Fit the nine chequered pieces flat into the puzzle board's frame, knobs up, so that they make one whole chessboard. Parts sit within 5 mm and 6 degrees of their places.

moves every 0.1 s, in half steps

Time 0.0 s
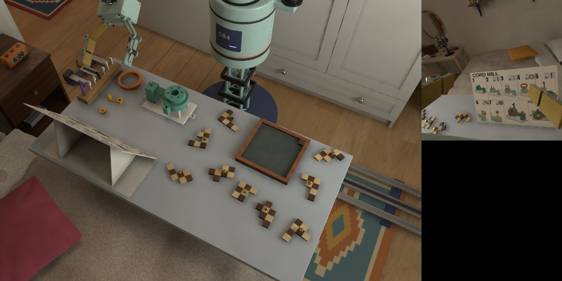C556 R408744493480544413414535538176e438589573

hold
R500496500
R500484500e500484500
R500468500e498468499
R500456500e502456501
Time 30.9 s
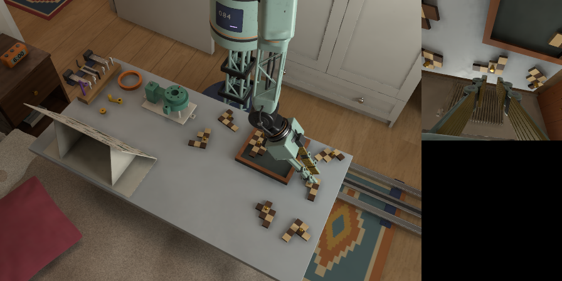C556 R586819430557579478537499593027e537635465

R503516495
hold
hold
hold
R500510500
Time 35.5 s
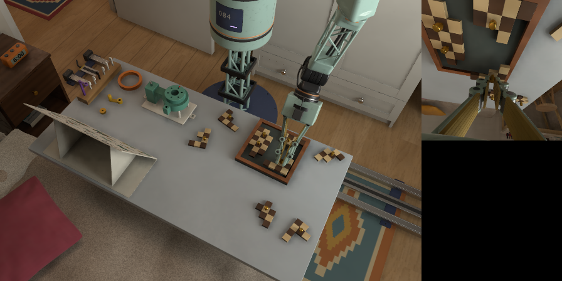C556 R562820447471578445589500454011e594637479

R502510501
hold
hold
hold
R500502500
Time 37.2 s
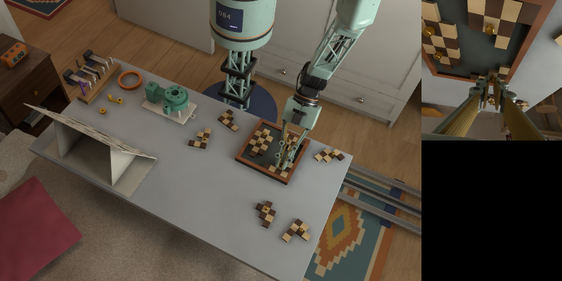C556 R562825447472579445589500455011e594642477

hold
R500500500
hold
hold
R501490498
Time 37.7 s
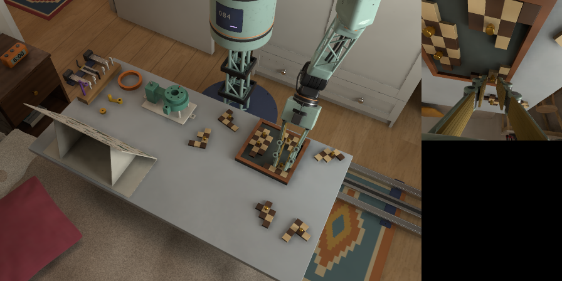C556 R562825447472579445589500454027e594642477

R501474498
R494460489500492500500
R487460472500480500500
R477470454500470500500
R474480442500462500500
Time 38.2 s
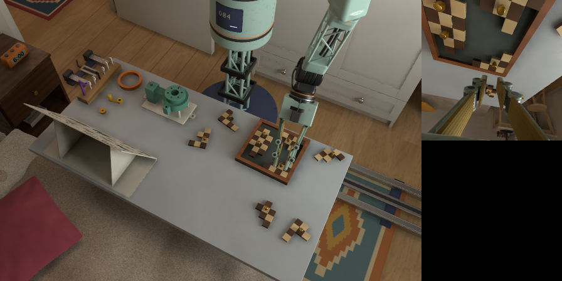C556 R560818443476579443593501463027e584633476

R472490432501454498500
R469496424500448496500
R466498421498446495500
R466500425498446495500
R469500429500448496500
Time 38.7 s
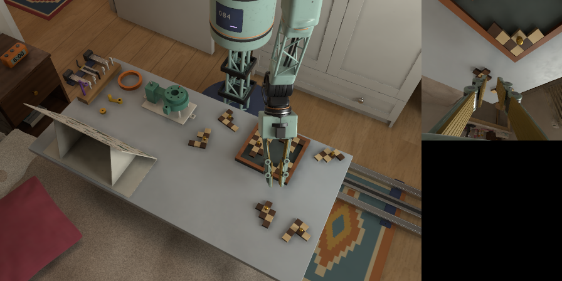C556 R553816424501579438600502505027e550631467

R469502437500452496500
R472504445501460494500
R477506454501466494500
R482510463500472496500
R485516471499476497500
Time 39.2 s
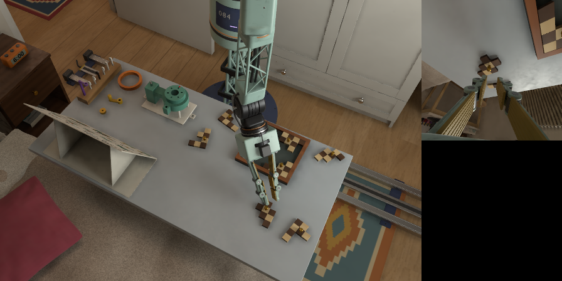C556 R546817408524579444592501540027e525633465

R489520480499484497500
R494518489499492497500
R497512497499496497500
hold
hold
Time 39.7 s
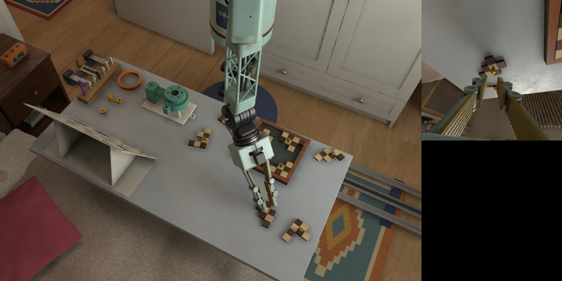C556 R544821404531579446587500550027e519637464

hold
hold
R500510500
R500518500
R501526498
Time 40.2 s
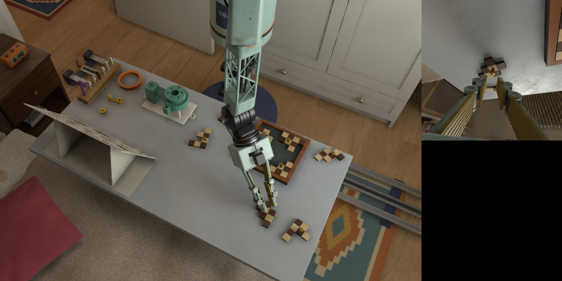C556 R544823405531579446587500550027e519639463

R501528498
R500524500
R500520500
hold
hold
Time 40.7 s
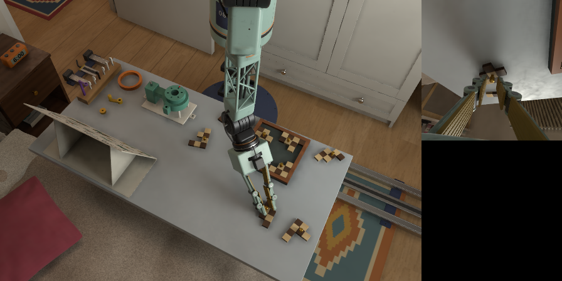C556 R544828404531578446587500550027e519645461

hold
R499500502500500500473
hold
hold
hold
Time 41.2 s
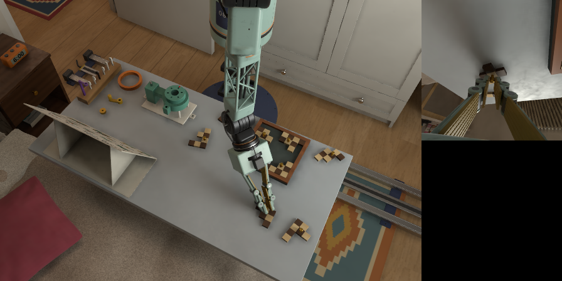C556 R544828404531578446587500550014e519644461

hold
hold
R500496500
R500480500
R500462500
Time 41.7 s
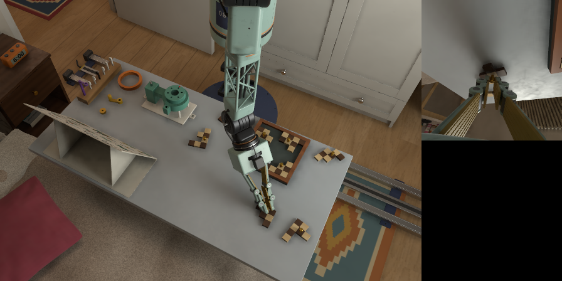C556 R544827404531578446587500549011e519643462

R503448508500506500500
R507444514500514500500
R509454524502522501500
R511468529501528503500
R512480536499534502500
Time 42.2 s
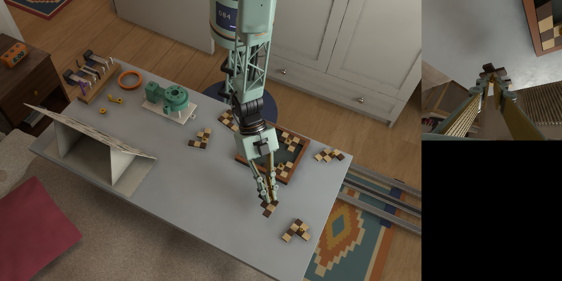C556 R546814409523578442593499536011e527630466

R512484541499540502500
R515492549499546502500
R517498554501550503500
R519500559500556504500
R520500562501560507500
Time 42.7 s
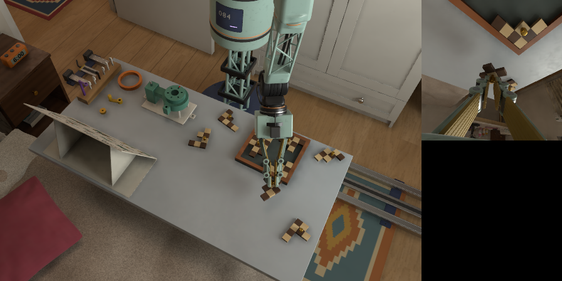C556 R550812421503578438600497501011e551627469

R519500564501560507500
R521502565501560507500
R520502562502560505500
R521502560502558505500
R518502557502554505500
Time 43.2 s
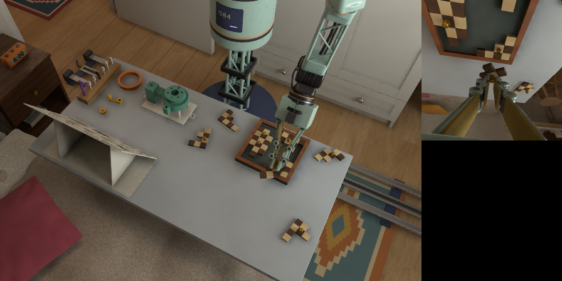C556 R555812439468578447585498447011e584627478

R517504550503548503500
R515508544503542503500
R514510542502538501500
R514514537502534501500
R512520532502530501500
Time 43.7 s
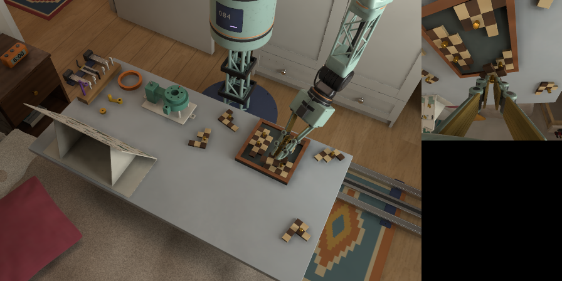C556 R559813451450578463559499419011e600629485

R508532526502524501500
R505540518502518501500
R502534510
R501522503
R500510500499500497500
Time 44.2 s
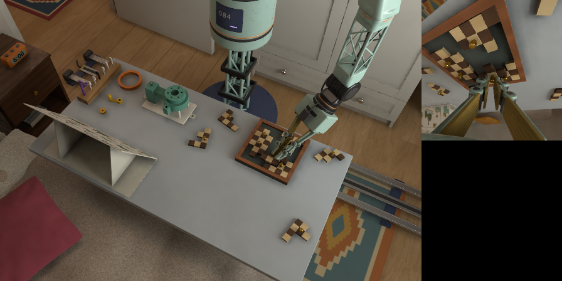C556 R560822455445578471548501412011e605638484

hold
hold
hold
hold
R502502501
